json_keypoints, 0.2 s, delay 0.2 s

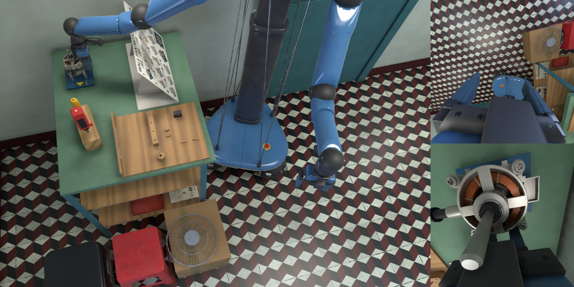R 119 -807 75, 0 0 -100, -92 -40 0, 29. L 594 232 157, 0 0 -100, 0 -100 0, 94. Base. Camera 1103 -108 1356, -46 -3 -89, -15 99 4
{"right": {"points": [118.3, -807.4, 195.0, 141.0, -797.3, 75.1, 96.3, -816.7, 74.9]}, "left": {"points": [594.4, 231.7, 277.4, 594.4, 174.6, 157.5, 594.3, 288.6, 157.4]}, "base": [0.0, 0.0, 0.000]}

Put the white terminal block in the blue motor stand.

{"right": {"points": [118.5, -808.2, 193.8, 148.1, -794.4, 74.0, 89.6, -819.8, 73.6]}, "left": {"points": [594.4, 231.1, 277.6, 594.4, 174.1, 157.6, 594.4, 288.1, 157.6]}}
